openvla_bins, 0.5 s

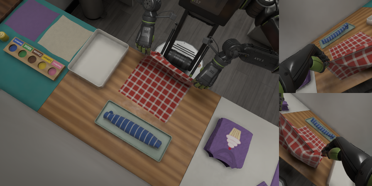R 44 -213 923, 5 39 92, -32 88 -35, 0, tips 15 51 123, 23 56 127, 4 52 127, -12 47 122, -28 49 110. L 265 -55 880, -19 26 95, 56 -76 32, 0, tips 15 -37 123, 21 -48 125, 5 -46 125, -12 -47 121, -28 -49 109. Base. Camera 1820, 3 -29 -96

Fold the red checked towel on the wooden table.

89 183 155 146 103 102 0 128 128 128 128 128 128 128 128 128 128 128 128 128 128 128 89 186 155 140 137 126 0 128 128 128 128 128 128 128 128 128 128 128 128 128 128 128 128 128 128
